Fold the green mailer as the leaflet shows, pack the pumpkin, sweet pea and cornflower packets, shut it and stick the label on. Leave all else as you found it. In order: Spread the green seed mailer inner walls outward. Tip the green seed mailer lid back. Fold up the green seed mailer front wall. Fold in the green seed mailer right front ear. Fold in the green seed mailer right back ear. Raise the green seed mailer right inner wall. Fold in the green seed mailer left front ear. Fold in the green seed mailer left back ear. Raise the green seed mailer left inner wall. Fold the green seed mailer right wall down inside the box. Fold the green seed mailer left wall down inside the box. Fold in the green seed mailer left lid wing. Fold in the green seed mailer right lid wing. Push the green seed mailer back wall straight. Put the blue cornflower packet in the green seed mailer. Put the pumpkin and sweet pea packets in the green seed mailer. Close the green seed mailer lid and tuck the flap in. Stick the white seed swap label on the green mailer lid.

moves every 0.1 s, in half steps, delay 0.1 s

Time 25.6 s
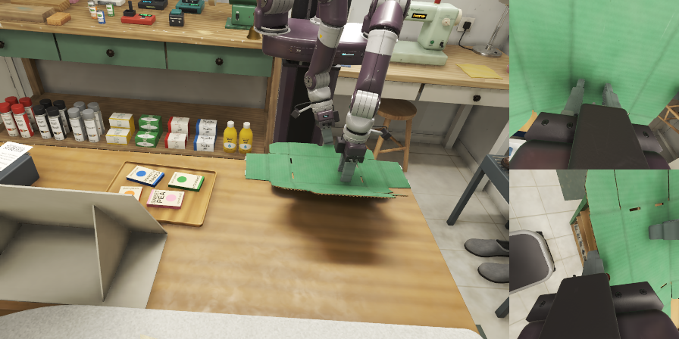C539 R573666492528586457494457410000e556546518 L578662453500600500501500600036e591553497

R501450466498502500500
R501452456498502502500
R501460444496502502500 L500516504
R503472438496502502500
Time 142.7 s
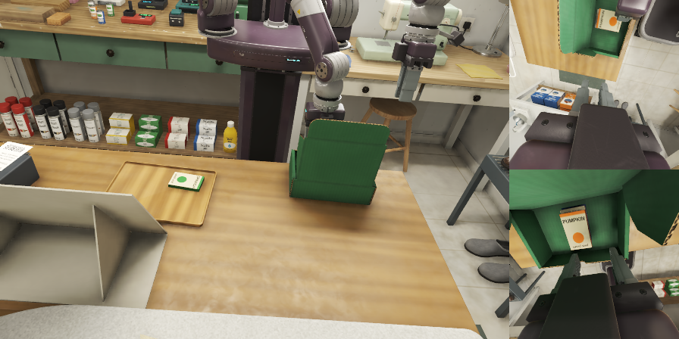C539 R550639453504600496400504502057e516535497 L593593442500598483506517598021e577499510

R435492519498468494488 L400502451492502502508
R439494515498466494500 L404502452492502502500
R441494513498464494487 L412500458494500502504
R440494511496464494500 L430498467494500502500
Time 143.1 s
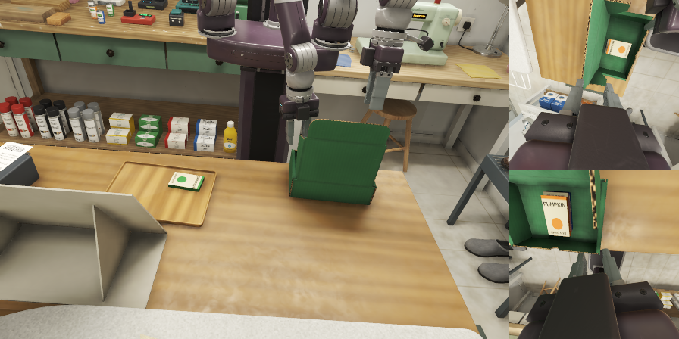C539 R536637458510599496403509479032e507526499 L572593431499598479506521597039e569502504

R440494511496466492489 L451500478
R441494513498466492500 L473500489
R443494513498466494494
R454494510498472496500
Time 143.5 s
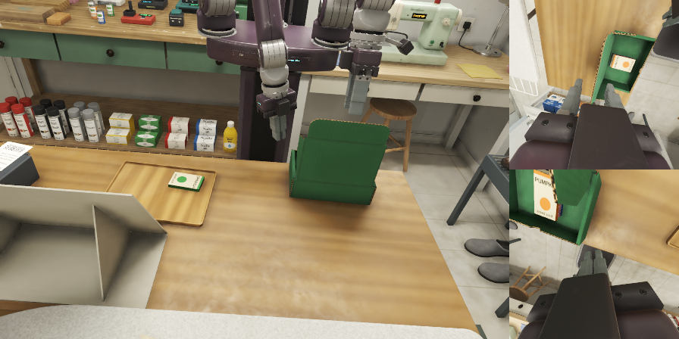C539 R523636460517598497412514454006e497522499 L561593425499597476506524597043e565504500

R466496510498480496500
R480498507498488498500
hold
hold
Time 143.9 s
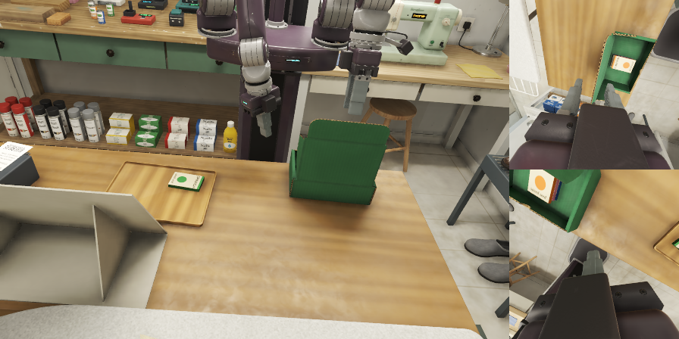C539 R516635461521598498421516440000e491521500 L561593425498597476506524597043e565504500

hold
hold
R494500492496492496500 L498498502
R489500480492484490500 L496498502
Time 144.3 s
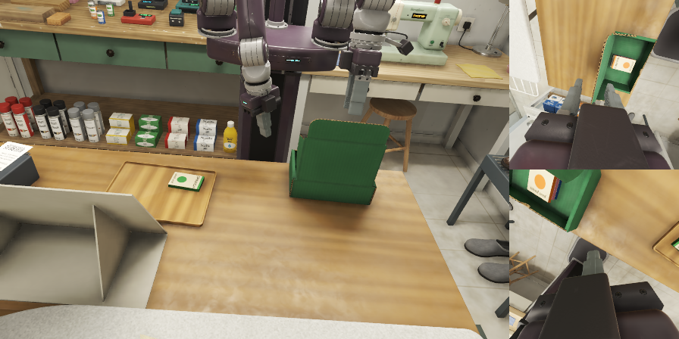C539 R516635461521598498422516440000e492521500 L561593425498597476506524597043e565504500

R485498473489476488500
R483498469487472487500 L496498502
R482498467485470485500
R482498465485470485500
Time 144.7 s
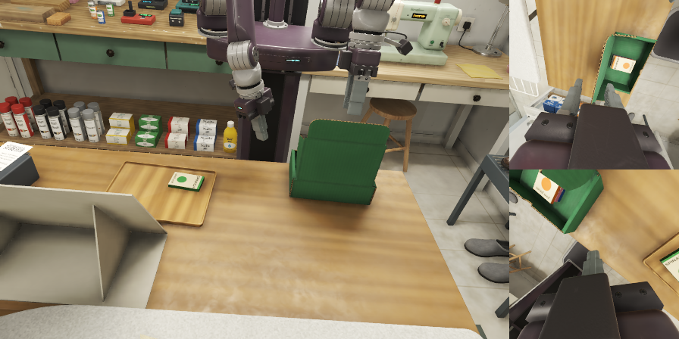C539 R513636456529596496434517427000e487523498 L561593425498597476506524597043e565504500

R484498461485470487500 L498498502
R488498457485472487500 L496498502
R495496444485472487500
R503496434487472487500
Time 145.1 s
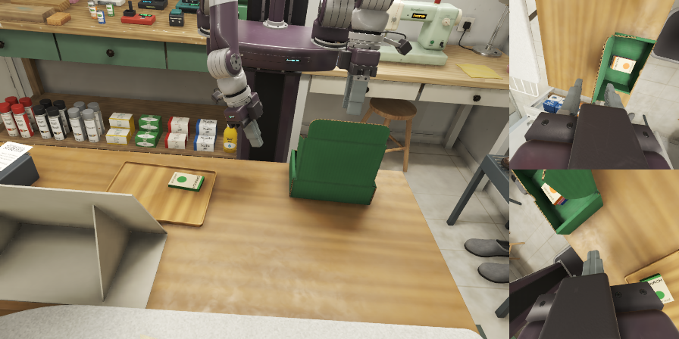C539 R510636447541591494454515413000e481529494 L560593425498597476506524597043e565504500

R514496419487474487500 L498498502
R524500413487478487500
R535516430492484490500 L498498502
R546532456494490494500 L498500504500502500496
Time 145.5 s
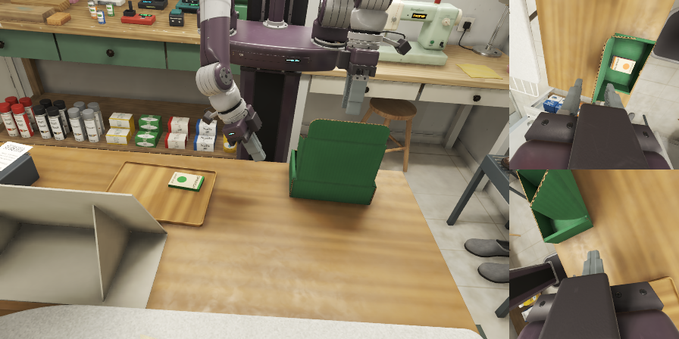C539 R513636430551586496474511404000e479541485 L560593425498597476506524597043e564504500

R551540478 L498512506502502500500
R550544492 L498524506504500500494
R550546496 L500536506506500500500
R550546498 L500544504508500500496
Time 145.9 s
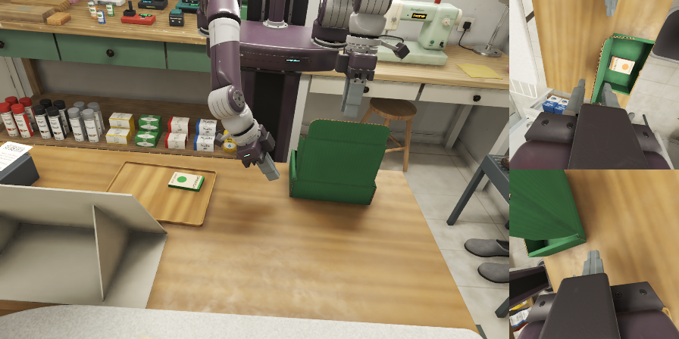C539 R522644423553585497479510403000e484554480 L560596425498597478506523597033e564505499

R546544502 L500542504506500500500
R540538506 L498532506504500500480
R525522513 L498516508
R509506520 L498504510500500500491
